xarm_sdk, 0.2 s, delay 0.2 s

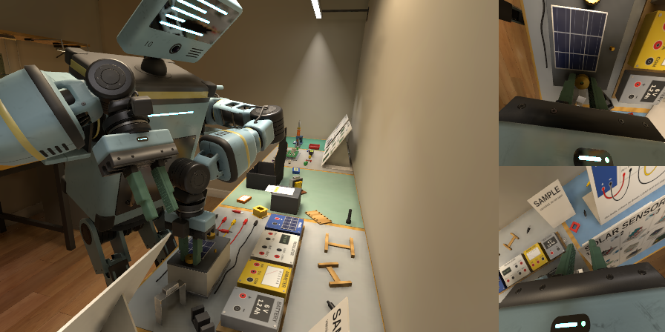R 450 -292 312, 56 -4 -83, -5 -100 1, 27. L 346 -128 93, 0 1 -100, 99 17 0, 25. Base. Camera 780 -551 505, -53 80 -29, 83 56 5
right.set_servo_cartesian([450.0, -291.7, 311.6, 179.0, -34.0, -2.5])
right.set_gripper_position(208)
left.set_servo_cartesian([345.8, -128.5, 92.6, -179.9, -0.5, 99.9])
left.set_gripper_position(192)
base.move(0.0, 0.0, 0.0)

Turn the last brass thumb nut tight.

right.set_servo_cartesian([450.1, -291.8, 311.5, 179.0, -34.0, -2.5])
left.set_servo_cartesian([345.8, -128.4, 91.2, -179.9, -0.6, 99.3])
left.set_gripper_position(307)
base.move(-0.2, -0.2, 0.0)
